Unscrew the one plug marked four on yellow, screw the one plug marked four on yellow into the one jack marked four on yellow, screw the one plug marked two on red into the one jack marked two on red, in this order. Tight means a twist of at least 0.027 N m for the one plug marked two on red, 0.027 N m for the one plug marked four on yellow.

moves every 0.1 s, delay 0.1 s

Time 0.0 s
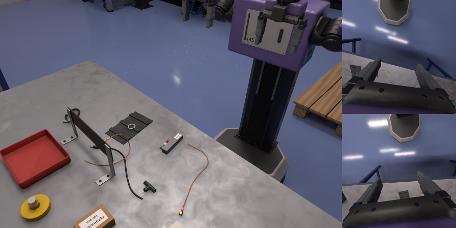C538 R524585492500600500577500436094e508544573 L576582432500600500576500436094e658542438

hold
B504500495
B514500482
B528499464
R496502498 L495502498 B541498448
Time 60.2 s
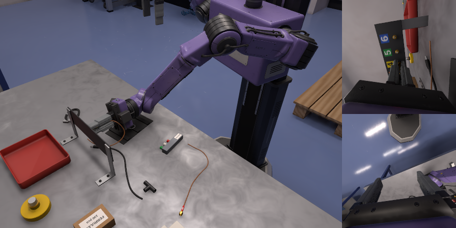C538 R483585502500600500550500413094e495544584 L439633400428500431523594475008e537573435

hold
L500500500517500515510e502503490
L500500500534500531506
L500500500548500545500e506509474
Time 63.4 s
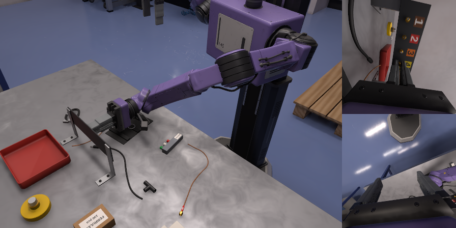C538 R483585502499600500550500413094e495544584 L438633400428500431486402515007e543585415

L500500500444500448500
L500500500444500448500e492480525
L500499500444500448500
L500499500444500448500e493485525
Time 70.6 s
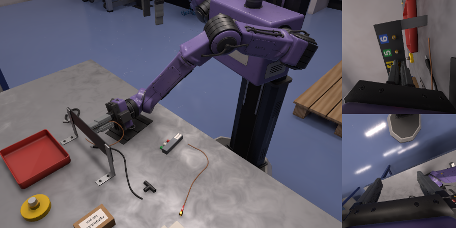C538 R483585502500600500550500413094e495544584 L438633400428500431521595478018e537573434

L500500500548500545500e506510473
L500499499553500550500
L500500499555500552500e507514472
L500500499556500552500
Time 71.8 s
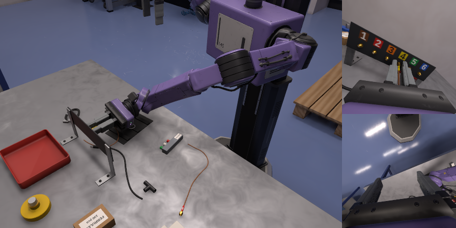C538 R483585502500600500550500413094e495544584 L438633400428500431440450563014e545589412

L501499500556500553500e501505497
L500500500556500552500e501503498
L500500501556500552500e501501499
L500500500553500549500e500500500
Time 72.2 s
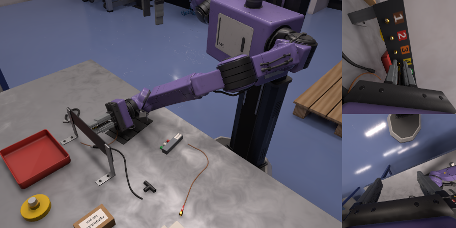C538 R483585502500600500550500413094e495544584 L438633400428500431486402515014e545591411

L500500500539500536500
L500500500523500521500
hold
L500500500503500503486
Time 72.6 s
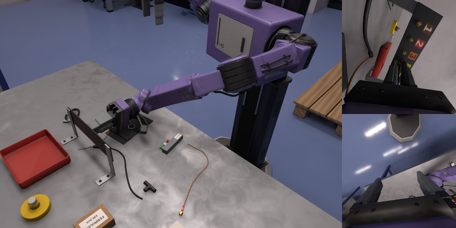C538 R483585502500600500550500413094e495545584 L438633400428500431517403482014e545591411

hold
hold
hold
L500500500497500497500
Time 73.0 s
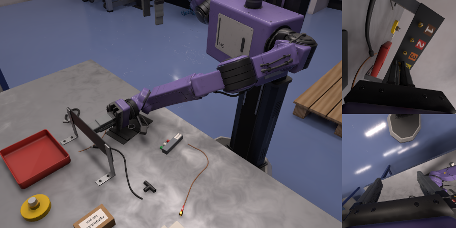C538 R483585502500600500550500413094e495544584 L438633400428500431518403481007e545591411

L500500500483500484500
L500500500466500469500
L500500500453500457500
L500500500447500451500e491475521
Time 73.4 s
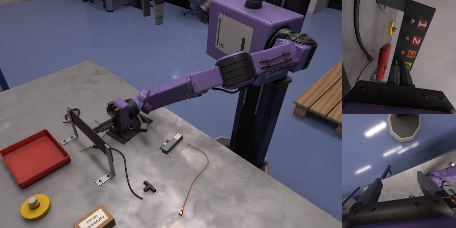C538 R483585502499600500550500413094e495544584 L438633400428500431493401508007e544587414

L500500500445500449500
L500500500444500448500e491480523
L500500500444500448500
L500500500444500448500e492483525
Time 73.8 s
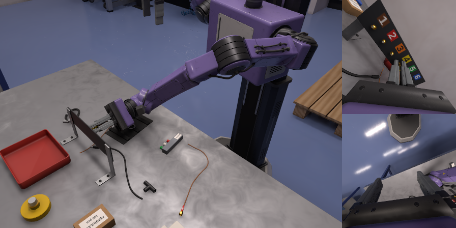C538 R483585502500600500550500413094e495544584 L438633400427500431445441558007e541580421

L500500500444500448500
L500500500444500448500e493486527
L500500500444500448500
L500500500444500448500e494491526
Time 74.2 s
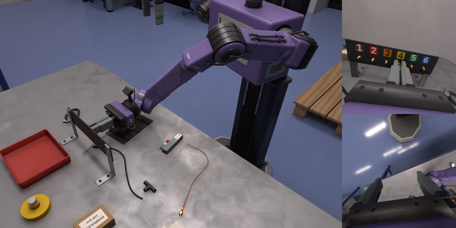C538 R483585502500600500550500413094e495544584 L438633400428500431434529569007e538575430

L500500500444500448500e497494516
L500500500444500448500e499496510
L500500500444500448500e500498504
L500500500444500448500e500500500
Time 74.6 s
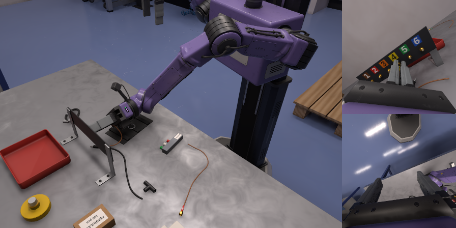C538 R483585502500600500550500413094e495544584 L438633400428500431464586537007e537574434

L500500500444500448500e501499500
L500500500447500450500e500500499
L500500500461500463500
hold
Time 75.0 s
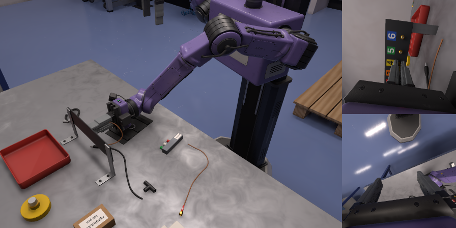C538 R483585502500600500550500413094e495544584 L438633400428500431516597483007e537573434

L500500500491500491500
hold
hold
hold
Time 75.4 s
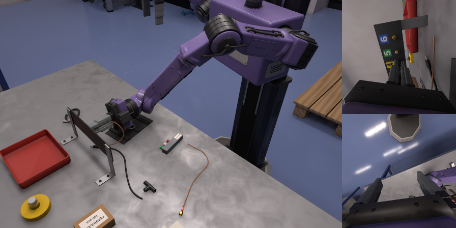C538 R483585502500600500550500413094e495544584 L438633400428500431524594475007e537573435

L500500500517500516510e502503490
L500500500534500532507
L500500500548500545500e506509475
L500499500553500550500
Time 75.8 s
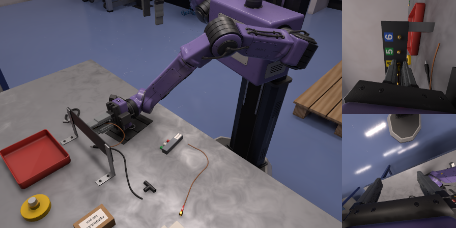C538 R483585502500600500550500413094e495544584 L438633400428500431498600502014e538575431

L500500500555500551500e507515471
L500499500556500552500
L500500500556500553500e509519471
L500499499556500553500
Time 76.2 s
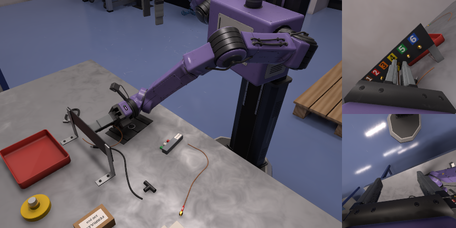C538 R483585502500600500550500413094e495544584 L438633400428501431449566554014e540579422

L501500499555500553500e509521475
L500499499555500552500
L500500500555500552500e511524477
L500499500556500552500
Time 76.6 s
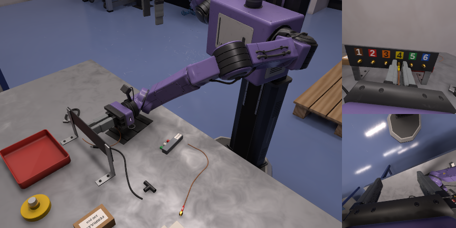C538 R483585502500600500550500413094e495544584 L438633400428500431431489572014e543585415

L501500499556500553500e507521485
L501499499556500553500e505511491
L500500499556500553500e502504497
L500500500556500552500e501503498
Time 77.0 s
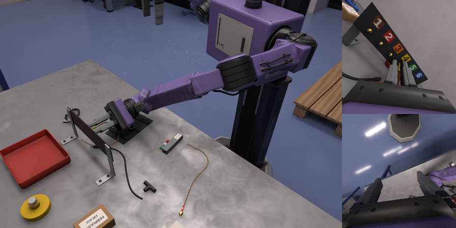C538 R483585502500600500550500413094e495544584 L438633400428500431460419542014e545590411

L500500501556500552500e501501499
L500500500553500549500e500500500
L500499500539500536500
L500499500523500521500
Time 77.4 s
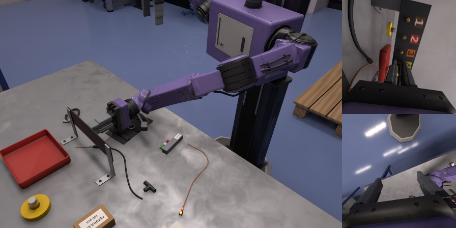C538 R483585502500600500550500413094e495544584 L438633400428500431510401489014e545590411

hold
L500500500503500503485
hold
hold
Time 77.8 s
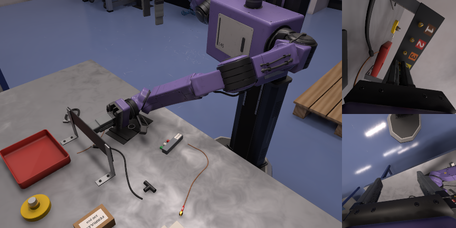C538 R483585502500600500550500413094e495544584 L438633400427500431518403481008e545591411

hold
hold
hold
hold
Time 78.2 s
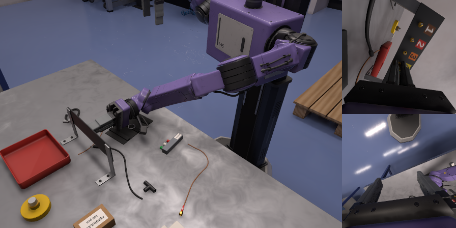C538 R483585502500600500550500413094e495544584 L438633400427500431518403481008e545591411

L500500500483500485500
L500500500467500469500
L500500500453500456500
L500500500448500451500e490478520
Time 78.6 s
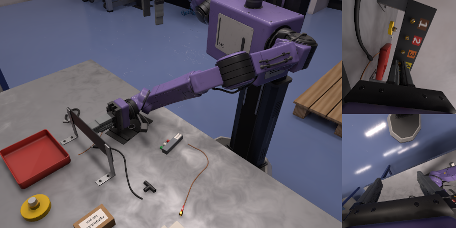C538 R483585502499600500550500413094e495544584 L438633400427500431493400507008e544587414

L500500500446500450500
L500500500445500450500
L500500500445500449500e492481524
L500500500445500449500
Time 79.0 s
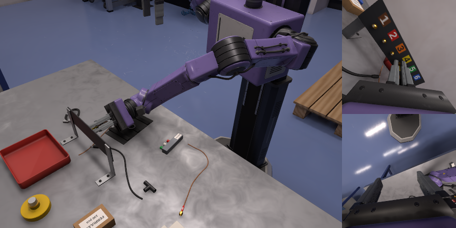C538 R483585502499600500550500413094e495544584 L438633400428500431446438557008e540580421

L500500500445500449500
L500500500445500449500e494486525
L500499500446500449500
L500499500446500449500
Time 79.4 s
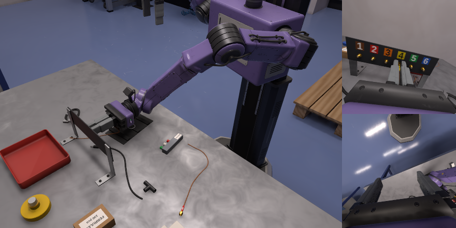C538 R483585502500600500550500413094e495544584 L438633400428500431432515571008e538575429

L500499500446500449500e496492520
L500499500445501449500e497496513
L500499500445501449500e499499503
L500499500445501449500e499499503
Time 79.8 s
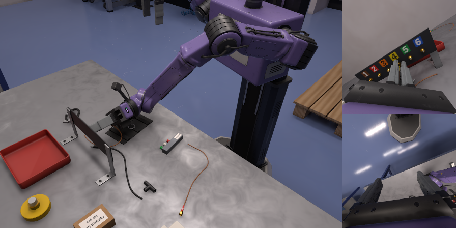C538 R483585502500600500550500413094e495544584 L438633400428500431467588535008e537573434

L500500500445500449500e500500501
L500500500448500452500e501501497
L500500500462500464500
Le501501495
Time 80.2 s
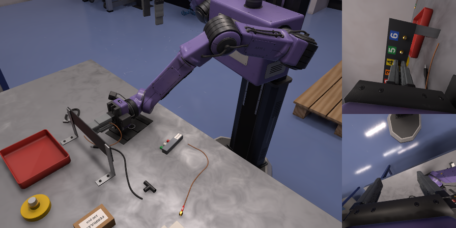C538 R483585502500600500550500413094e495544584 L438633400428500431510599489007e537574434

hold
L500500500497500497500
hold
hold
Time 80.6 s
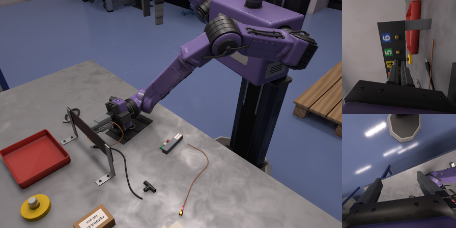C538 R483585502500600500550500413094e495544584 L438633400428500431518597482007e537574433

hold
L500500500514500513510
L500500500528500527507e503505486
L500500500540500538500
L500500500545500542500e506510476
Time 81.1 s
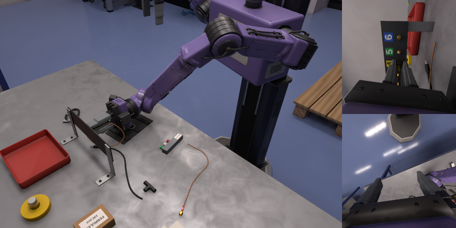C538 R483585502500600500550500413094e495544584 L438633400428500431502600498014e538575430

L500500500546500543500
L500499500544500542500
L500499499532500531500e505510483
hold
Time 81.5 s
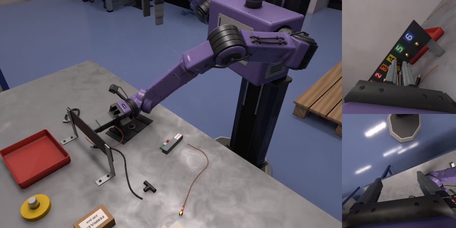C538 R483585502500600500550500413094e495544584 L438633400428500431456577546014e540578424

L501500499508500507500
L501500500502500502485
hold
hold
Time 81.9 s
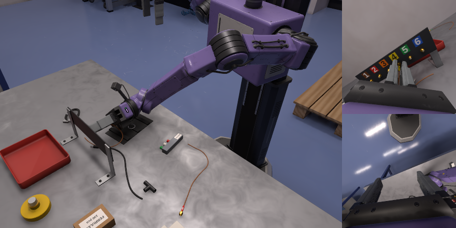C538 R483585502500600500550500413094e495544584 L438633400428500431451571551007e540579422

hold
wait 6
L501499501490500491500
L501499501480500482500
L501499501472500474500e496491514
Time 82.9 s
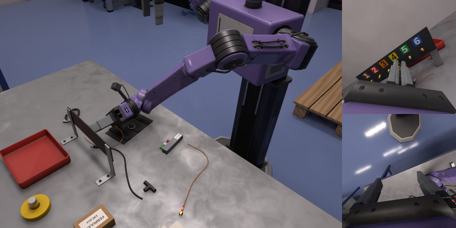C538 R483585502500600500550500413094e495544584 L438633400428500431456578545007e540578424

L501499501470500472500
L501499500478500478500
L501499500487500487500
hold
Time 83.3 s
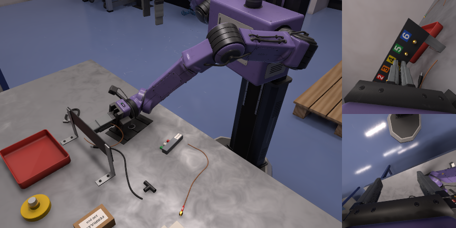C538 R483585502500600500550500413094e495544584 L438633400428500431479595522008e539576428

hold
L501499500499500500500
hold
L501499501499500500512
hold
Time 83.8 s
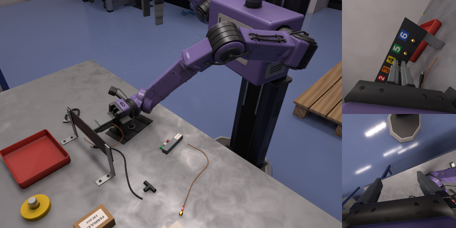C538 R483585502500600500550500413094e495544584 L438633400428500431480596521018e538575428

hold
L500500500
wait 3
L500500500513500512500e502504492
L500500500526500524500
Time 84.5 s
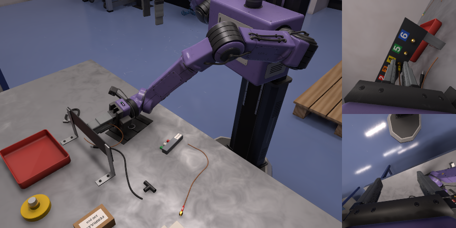C538 R483585502500600500550500413094e495544584 L438633400428500431480596521020e539576428

L500500500537500535500e506511480
L501500499541500538500
L500500500542500540500
L500500500542500540500e507515480
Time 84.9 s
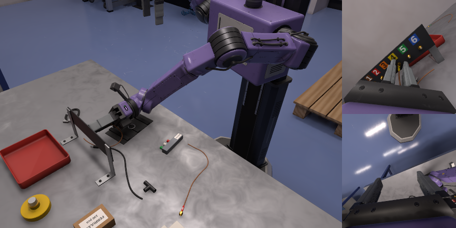C538 R483585502500600500550500413094e495544584 L438633400428500431450569553020e540579422

L500500500542500540500
L501499500541500538506
L506492504530500528500e509504484
L512484511517500516540e510495486
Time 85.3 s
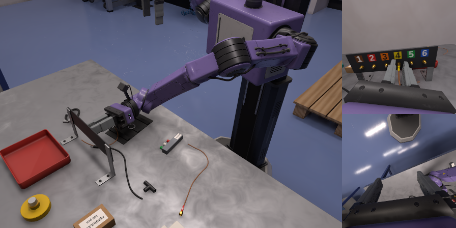C538 R483585502500600500550500413094e495544584 L439633400428500431431508572026e542583416

L518472517507500507540
L522464520502500502524
L521463519
L517468516
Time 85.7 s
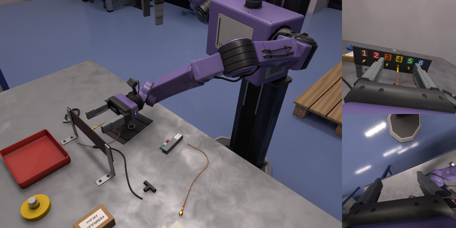C538 R483585502500600500550500413094e495544584 L444625405428501431431499572079e547576413

L511479510
hold
hold
hold
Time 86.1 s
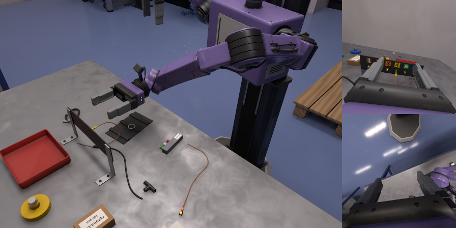C538 R483585502500600500550500413094e495544584 L447618409428501431431500572079e549572412

hold
L501499499
L505499492500498499500e504501494
L512498480501495498500e510500487
L522497463503492496500e519496479
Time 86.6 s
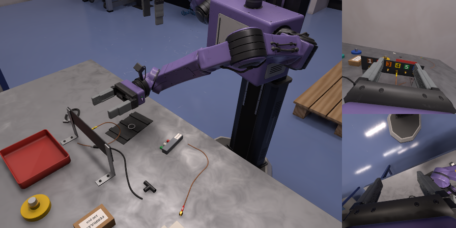C538 R483585502500600500550500413094e495544584 L449618407429501430430500571079e550572411

L534496448505488494500e529493472
L547495436507485492500e540491465
L558496430509483490500e550492461
L569498429511482489500e558494460
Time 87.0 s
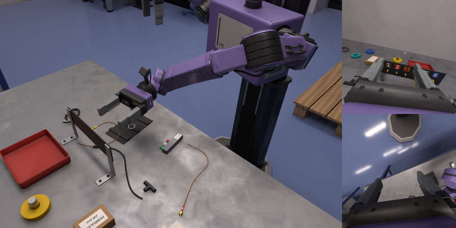C538 R483585502500600500550500413094e495544584 L461617389440511421421502561079e561570401

L577501433514482488500e566497461
L582503441516483489500e572501464
L583506452518485490500e575506469
L580509464519487491500e574511475
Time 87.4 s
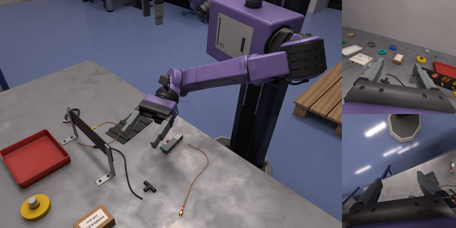C538 R483585502500600500550500413094e495544584 L486617370457530415411503546079e583570389

L574510475519489492500e569516481
L564511485518492493500e562518487
L553511493516494495500e552517492
L541509498513496497500e543516495
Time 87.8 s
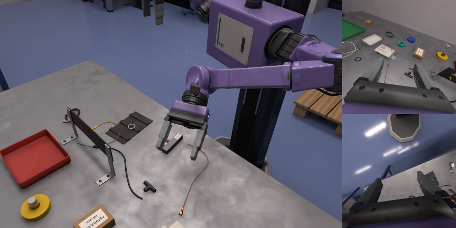C538 R483585502500600500550500413094e495544584 L507620363468550419408502538079e603575384

L529507501510498498500
L518504501
hold
hold
